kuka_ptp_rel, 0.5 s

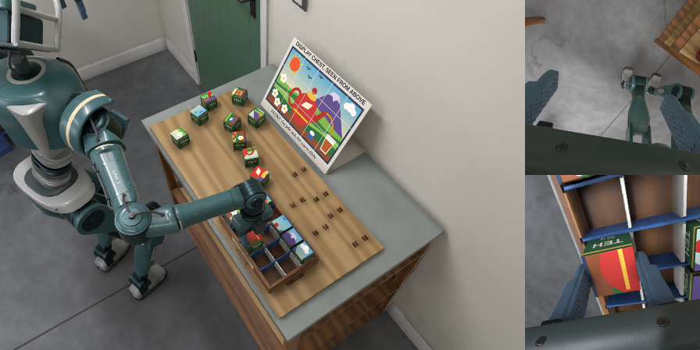R joints 105 123 -105 90 -102 91 -101, 135 -680 891, -8 -3 -100, 93 -35 -6, 47. L joints -19 129 24 102 126 -83 24, 414 358 1104, 0 0 -100, 0 -100 0, 110. Torso joints 380. Base. Camera -322 -1051 2011, 48 35 -81, 59 -81 0

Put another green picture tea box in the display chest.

R: PTP_REL {A1 1.75, A2 1.78, A3 -3.31, A4 -1.87, A5 1.79, A6 -4.64, A7 -3.02}
R: GRIP(42.9)
L: PTP_REL {A1 -0.07, A2 0.08, A3 0.04, A4 0.00, A5 0.03, A6 0.04, A7 0.05}
